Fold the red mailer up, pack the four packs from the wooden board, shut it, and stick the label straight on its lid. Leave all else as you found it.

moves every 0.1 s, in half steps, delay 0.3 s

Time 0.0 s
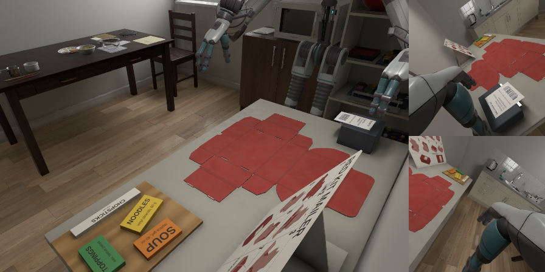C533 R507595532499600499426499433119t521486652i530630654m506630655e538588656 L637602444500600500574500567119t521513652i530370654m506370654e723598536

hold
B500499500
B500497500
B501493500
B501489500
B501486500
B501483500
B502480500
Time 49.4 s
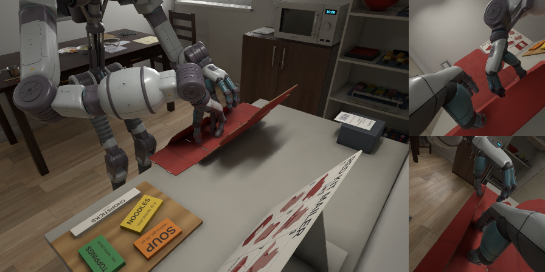C533 R497635456493599492567511573061t522517653i530597655m506600655e375590437 L515622485527589462448546572060t521482653i530401654m505402654e468633628

L466488533
Rm500501501 L462496538t500500499e478502541
L460510539t500502500e474502548
Ri500517500 L464518534t499504500
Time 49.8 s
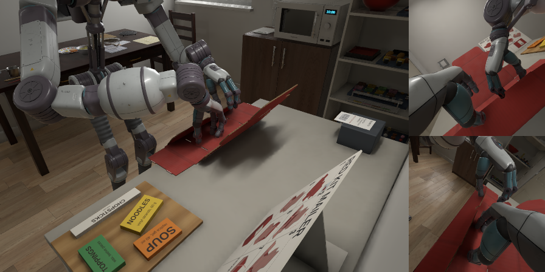C533 R497635456493599492567511574062t522517653i530598654m506600654e375590437 L514621487525590464448544573055t522477653i530401654m505402654e469633628

L479516520t499504501
Lt500504500
Rm500500501
Ri500516500 Lt500502500
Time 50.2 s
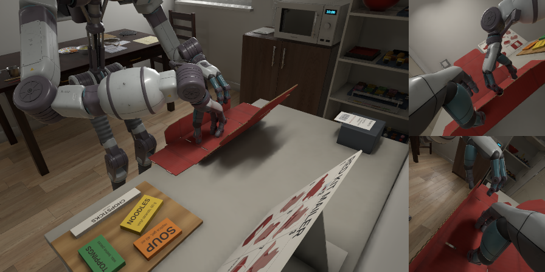C533 R497636456493599492567510574062t522517653i530600654m506600654e375590437 L505622495525590464448544573056t521478653i530401654m505402654e463633637

hold
Ri500516501
L505504497
Ri500516501 L506506496
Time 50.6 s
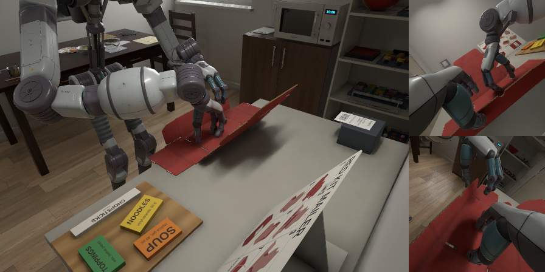C533 R497635456493599492567510574062t522517653i530600654m505600654e375590437 L504622496525590464448544573060t521482653i530401654m505402654e462633638

Ri500516500m501499501
hold
Ri500515500m501499500 L505504497
hold
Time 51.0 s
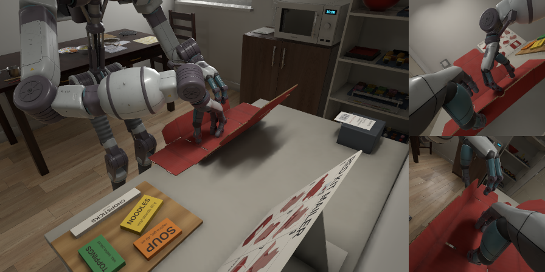C533 R497635456493599492567510574062t522517653i530599655m505599655e375590437 L504622496525590464448544573061t521483653i530401654m505402654e463633638

L497500516t500499500
L477490551
L463480582501500504500
Ri499515499 L459472594504502514500
L488468574505502523500
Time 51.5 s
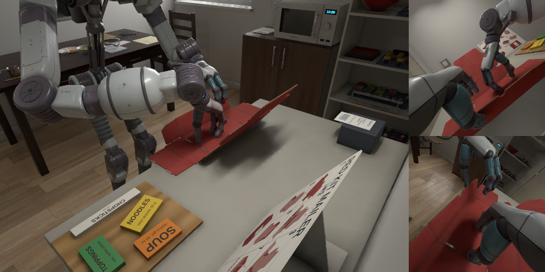C533 R497635456493599493567510574062t522517653i530599655m506599655e375590437 L504622498525590464448544573061t521483653i530401654m505402654e462633639

Rm499500500 L542462533506502527500
L586458494507502530500
L607458474507504530500e620460447
Ri501514500 L610464466507504530500e612458442
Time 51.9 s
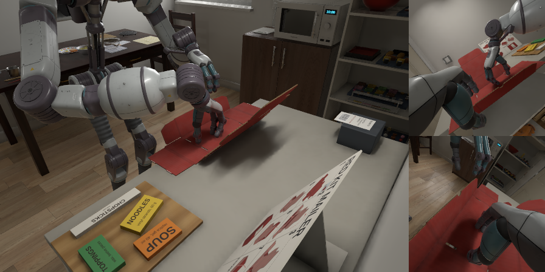C533 R497635457493599492567510573061t522517653i529599654m506598655e375590437 L497616515516593465445537574061t521483653i530402654m505402654e461629654

L612470467506502527500
Ri501514501m500501500 L611484469506502527500
L613510476506502527500
L612532480506502527500
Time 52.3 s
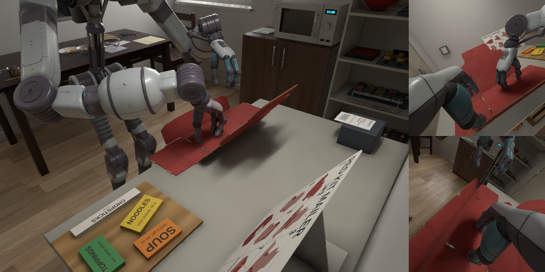C533 R497636457493599492567511574061t522517653i529599654m506598654e375590437 L517607510496595470440522577061t521483653i530402654m505402654e483621645

L611542482504502527500
L607546480504502527500
L603552475506500527500
L590562462505500523500
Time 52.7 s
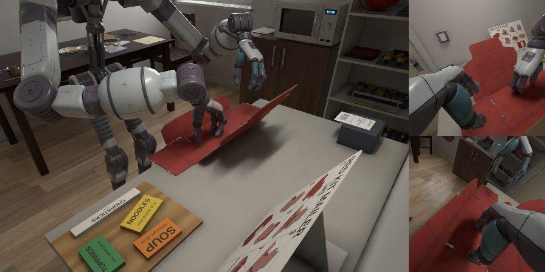C533 R497636456493599492567510574061t522517653i530599654m506598654e375590437 L538609506477594474439506579061t521483653i530402654m505402654e496615635

Ri500514501 L570572447503500516500
L536582442502500507500
Ri500514501 L495586446
L464572463501498498500
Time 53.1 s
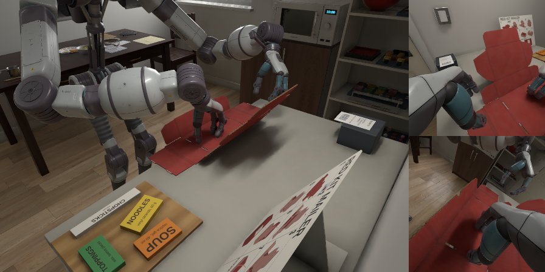C533 R497635457493599492567511574061t522517653i530599654m506598654e375590437 L557619500459589478440493580061t521483653i530402654m505402654e504610624

L448542485
L452508505497494497500e464528526
L456486519495488496500e462528540
L457474522494484494500
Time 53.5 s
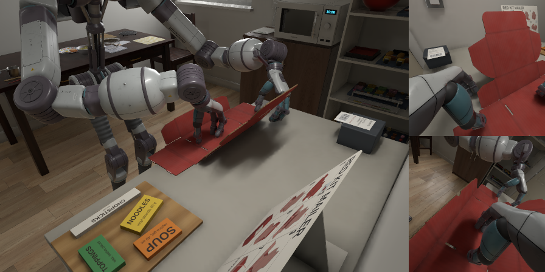C533 R497635456493599493567510574061t522517653i530599655m506599654e375590437 L553634491457588478440491580061t521483653i530402654m505402654e500614616

L451472514494482494500
L448474500494482492500
Ri500514500 L442478485497484489500
L442486473499486483500
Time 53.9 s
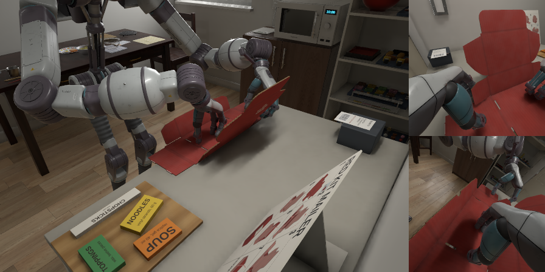C533 R497635457493599493567510574061t522517653i530599655m506599654e375590437 L545630495463588472433496574061t521483653i529401654m505402654e494618622

L445494461502488480500i501501500
L452504453506488475500i501501501
L459512445507488473500
L469522441507486473500
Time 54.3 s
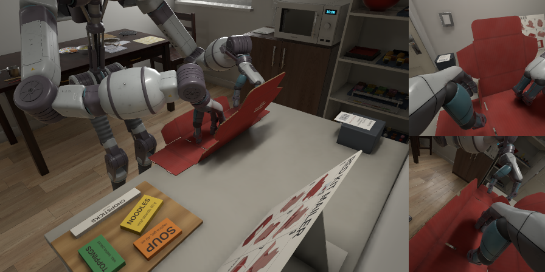C533 R497635457493599493567510574061t522517653i530599655m506599654e375590437 L534626492476591466425505566061t521483653i529401654m505402654e486624625

L480532439509486473500
L490532448507488477500
L497522470
hold
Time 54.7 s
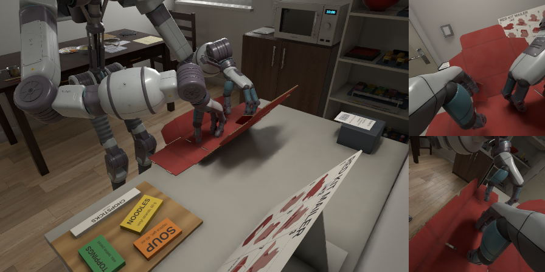C533 R497635457493599493567510574061t522517653i530599655m506599654e375590437 L526628482496595468421516559060t521483653i530402655m505402654e479629617

hold
Li500499499
L505506497502500501500
hold
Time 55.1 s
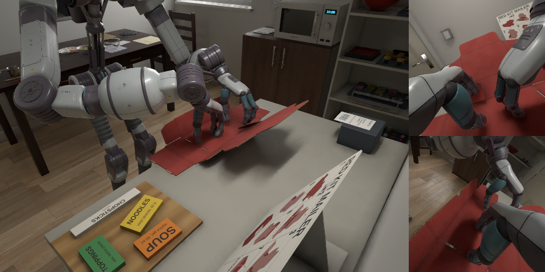C533 R497635456493599493567510574062t522517653i530599655m506599654e375590437 L526631477505595471420521556060t521483653i530402655m505402654e476631610

hold
Ri500513501
L504502499
L506492521
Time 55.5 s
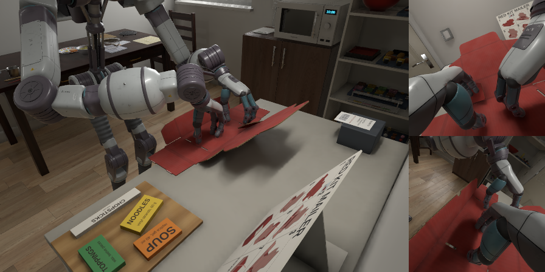C533 R497635456493599493567510574061t522517653i530599654m506599654e375590437 L526631477505596471420521556061t521483653i530402654m505402654e476631610

L511478550
L527478566
L543488567t500499500i500500501m500501500
Ri501513500 L552496567496504499500t500495500i500504500m500504500
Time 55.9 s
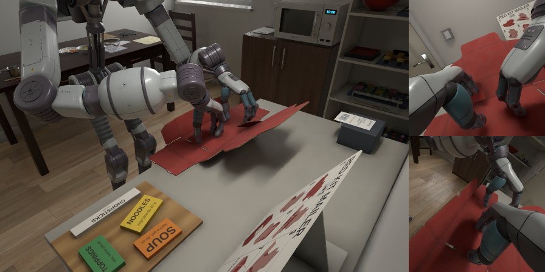C533 R497635456493599493567510574061t522517653i530599655m506599654e375590437 L526629480505596471420521556061t521483653i530402654m505402654e476630611

L550498571492506493500i500505500m500505500
L537504581489508490500t500495500i500505500
Ri500513500 L518512588489510490500t500496500i500505500m500504500e484478627
L494516589489510490500t500497500m500504500e469476633
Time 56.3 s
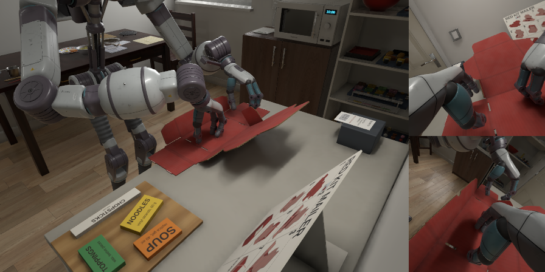C533 R497635456493599493567510574061t522517653i530599655m506599654e375590437 L534626494506595469421523557056t521480653i530403655m506404654e479628624

L475516584487508489500t500499500i500501500m501500500
L451516566487508489500t501491499i500506499m500503500
L433514545487510489500t500499500i500501500m500501500
L436512502488508492500t500496500i500503500
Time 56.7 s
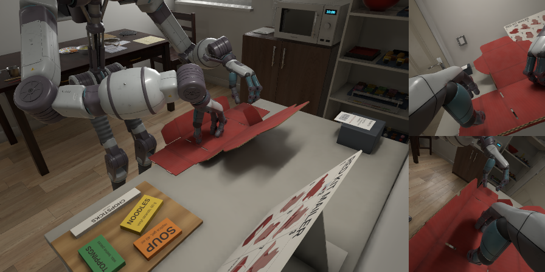C533 R497636457493599493567510574061t522517653i530599654m506598654e375590437 L536627512511591461427534559046t521476653i530409654m506409654e476624649

L451512463490508492500t499503501i500498501
L485504443496516494500
L516494444502524494500t500502500
L533484445504530495500
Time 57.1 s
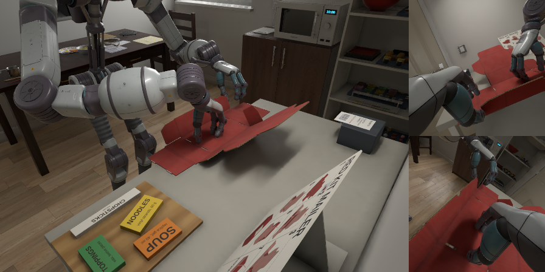C533 R497636457493599492567511573061t522517653i530599654m506599654e375590437 L523628518515586452434545560041t522472653i530412654m506410654e463623665

Rm500500501 L525484443505534497500
Ri500512501 L512484439505534497500
L500486435505532497500t501497500
L487494437510522503500
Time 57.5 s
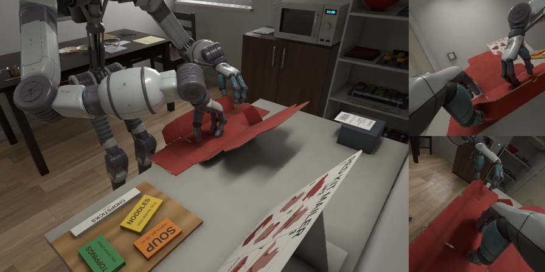C533 R497636456493599492567511573061t522517653i530599654m506598654e375590437 L525627506511586450447547570046t521476653i530410655m506410654e474620661

L477498440515510513500t501496500
Rm500502500 L467508447521502519500
L460512455523500520500
L455520471523500520500
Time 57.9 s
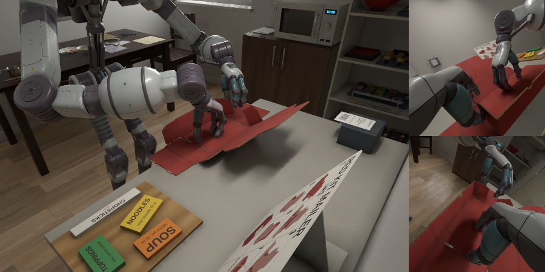C533 R497635457493599492567511574061t522517653i530598654m506598655e375590437 L523624494502589454461543582045t521475653i530410655m506410654e494610653

L453524483523500520500
L466518493516500516500
L489508496506500506500
L509498499494500494500t501501499
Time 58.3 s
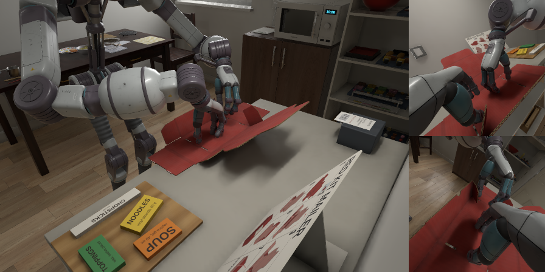C533 R497635457493599492567510574061t522517653i530599654m506599654e375590437 L513627487489594468457524587042t521473653i530410655m506410654e498612639

L523490501484500484500
L540488507484500484500
Rm499501501 L553490513489500488500t500502500
L561494526
